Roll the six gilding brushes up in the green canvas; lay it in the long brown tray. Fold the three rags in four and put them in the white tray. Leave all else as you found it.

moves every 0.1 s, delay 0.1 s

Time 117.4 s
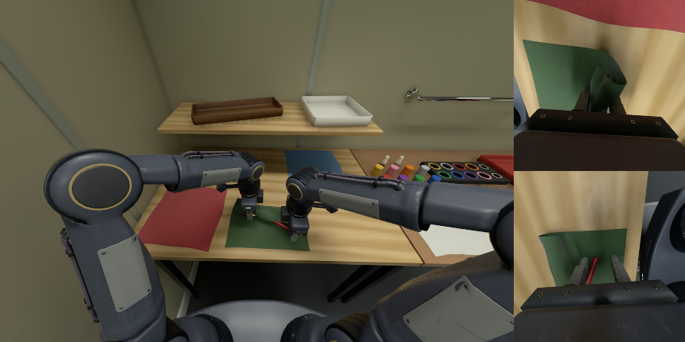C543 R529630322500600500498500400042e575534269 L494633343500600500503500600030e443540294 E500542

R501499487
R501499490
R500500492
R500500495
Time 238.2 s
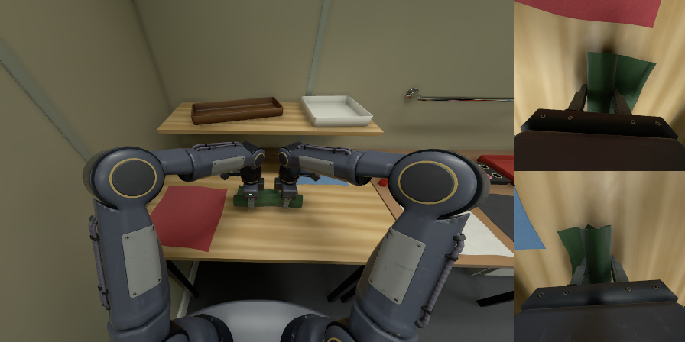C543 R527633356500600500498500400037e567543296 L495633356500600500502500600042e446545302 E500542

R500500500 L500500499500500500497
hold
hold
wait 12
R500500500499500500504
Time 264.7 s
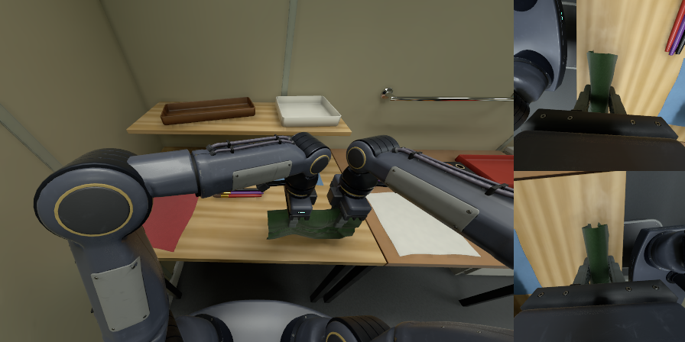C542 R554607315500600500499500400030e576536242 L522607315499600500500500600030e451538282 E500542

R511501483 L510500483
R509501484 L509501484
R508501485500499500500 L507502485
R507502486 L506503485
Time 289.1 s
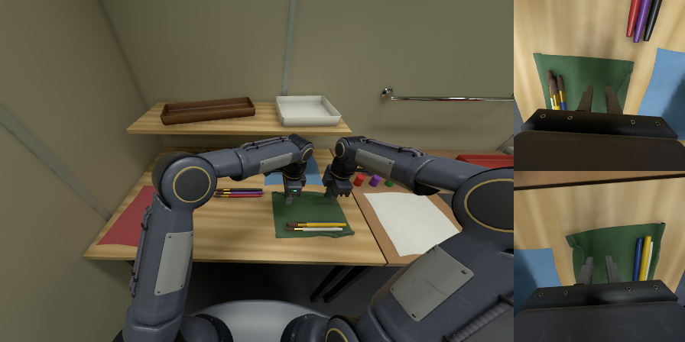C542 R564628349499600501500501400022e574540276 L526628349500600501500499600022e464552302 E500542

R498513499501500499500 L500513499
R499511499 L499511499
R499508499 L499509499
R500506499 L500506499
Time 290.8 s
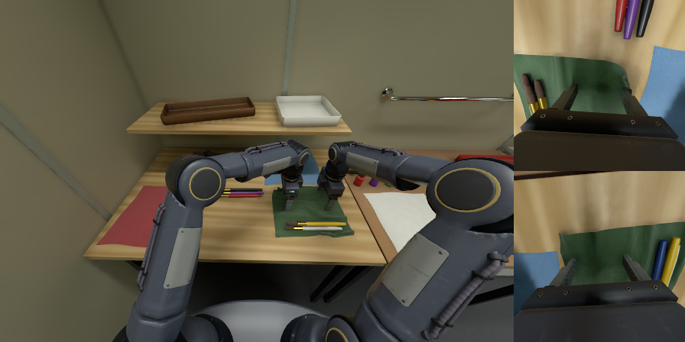C542 R563635356500600502500502400093e574543284 L526635356500600501500499600087e467557306 E500542

L500500504
hold
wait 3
R500500501 L499500500
hold
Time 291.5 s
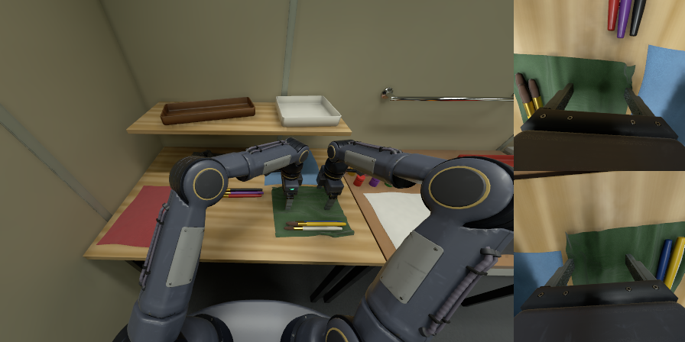C542 R563635358500600502500502400096e574544286 L526635358500600501500499600096e468559308 E500542

R499500502500500500497 L499500501
R499500502500500500490 L499500501
R499499501501500500490 L499499501
R499498500501500500490 L499498501
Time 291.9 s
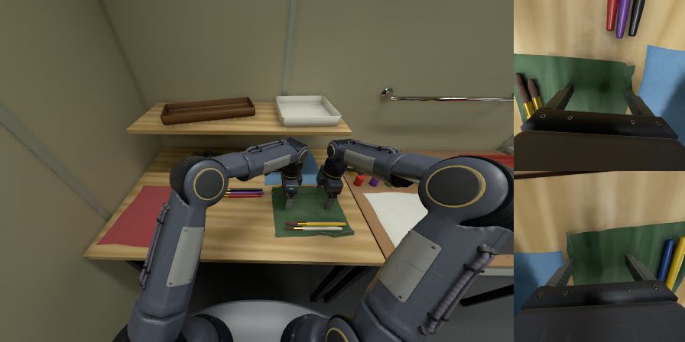C542 R563635359500600501500501400093e574545287 L526635358500600501500499600096e468559308 E500542

R500495500500500500509 L499495500
R499491499 L499493499500500500500
R499489499499500500500 L499491499499500500500
R499488499 L498490499
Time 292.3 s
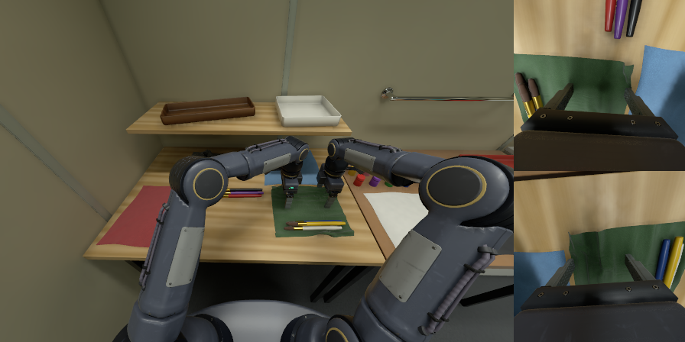C542 R563632359500600501500501400095e573544286 L526633358500600501500499600096e468559308 E500542

R499487497 L497489499
R499485496 L497488499
R499489497 L498492499
hold
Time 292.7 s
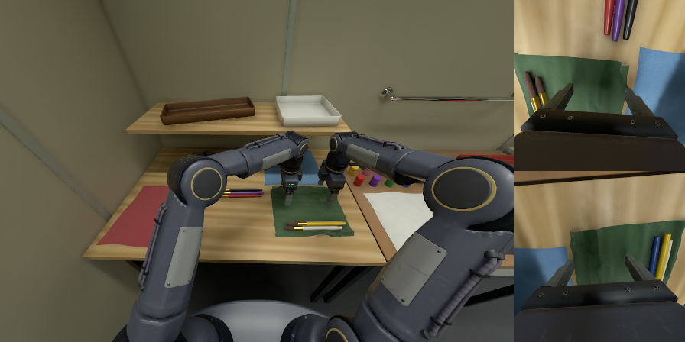C542 R563627358500600500500500400095e573543284 L525629359500600500500500600096e467558307 E500542

hold
hold
R498491494500500500495 L493492500500500500495
R497482489 L487485501
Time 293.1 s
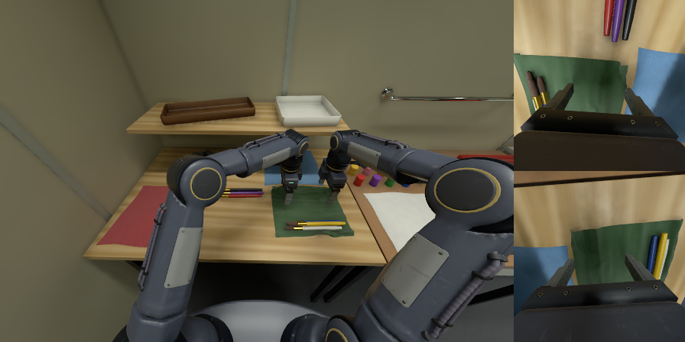C542 R563627358500600500500500400095e573543284 L525628359499600500500500600096e467558307 E500542

R496480486 L482482502
R496484485 L480483502500500500495
R496491485 L478486502
R496495485500500500495 L477488502500500500495
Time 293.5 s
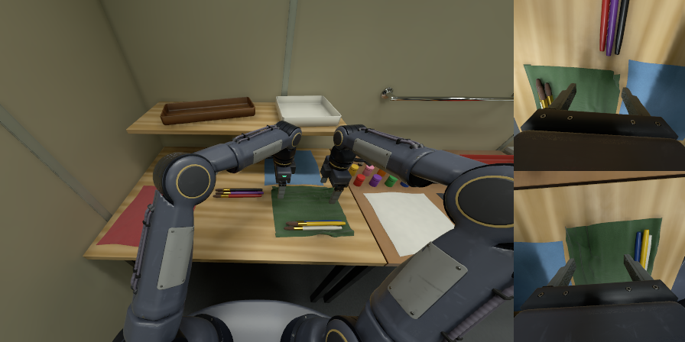C542 R562619351500600500500500400090e574540276 L516620360500600500500500600086e460554305 E500542

R495498486 L478493502
R494499486500500500495 L479497502500500500495
R492499485 L479499501
R492499484500500500495 L478499501500500500495
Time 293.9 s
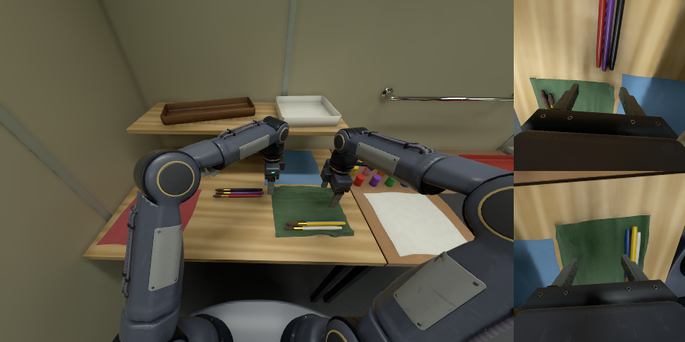C542 R560619345500600500500500400080e574538271 L507619361500600500501500600076e454551303 E500542

R491499484 L477500501
R490499483500500500495 L476500501500500500495
R489500483 L475500501
R488499482500500500495 L474499501500500500496
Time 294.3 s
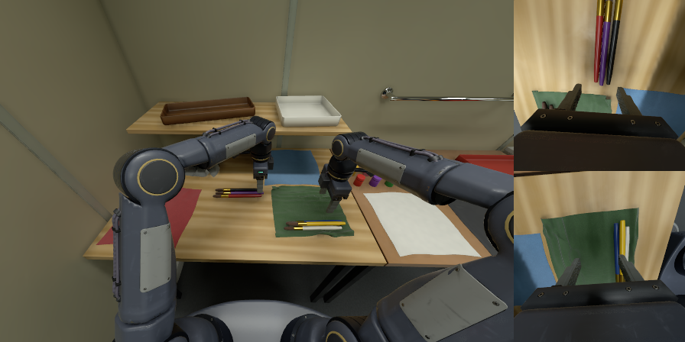C542 R556619338500600501500501400070e574537265 L497619362500600500500500600066e448549302 E500542

R488499482 L474500501
R487499481499500500495 L474500501
R487500482 L475500501
R487499483500500500495 L476500501
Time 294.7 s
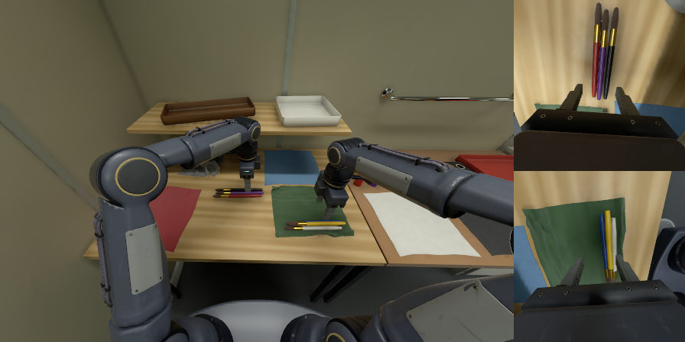C542 R551619332500600500500500400060e574536261 L487619363500600500501500600062e443548300 E500542

R489499485 L479500501
R491499487500500500494 L483500500
R494500491 L488500500
R496500494 L492500500
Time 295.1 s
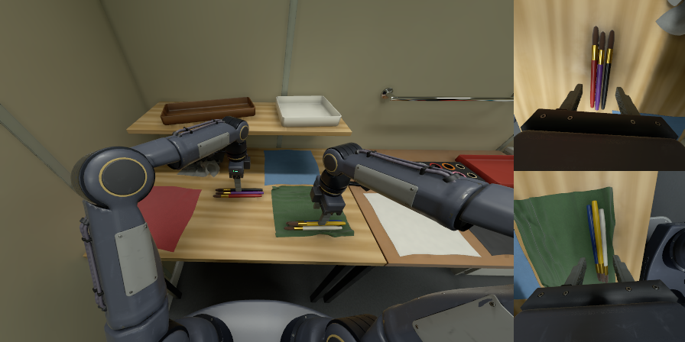C542 R547619326500600500500500400049e575536257 L479619363500600500501500600062e437547298 E500542

hold
hold
R500499499 L499499499
hold
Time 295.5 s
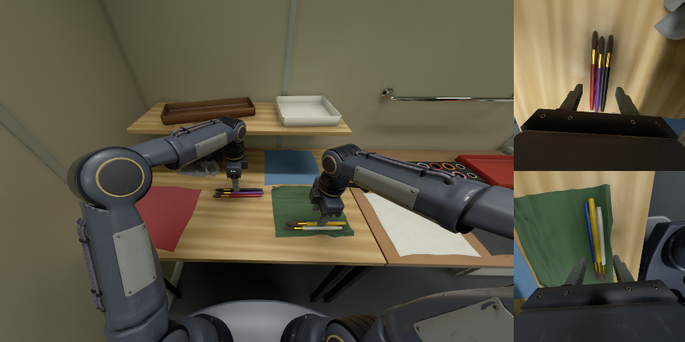C542 R546619325500600500500500400049e575536256 L478620363500600500501500600062e437547298 E500542

R500500499500500500495 L500500499500500500495
R500503500 L500503499
R499507500 L500506499
R499511500 L500511499
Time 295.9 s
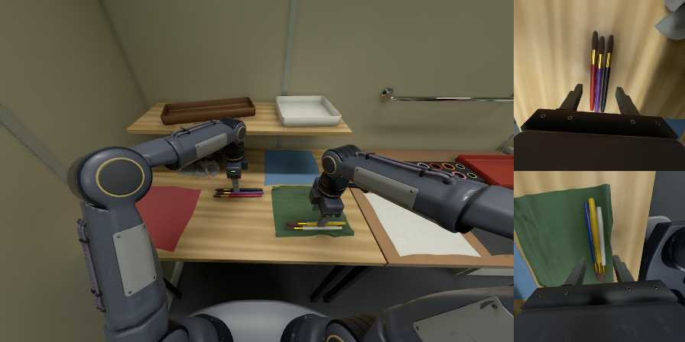C542 R546620326500600500500500400049e575536257 L478621363500600500501500600062e437547298 E500542

R499515501500499500500 L500515499
R500516501 L499516499
R499515501 L499515500
R499513499501499500500 L500513499
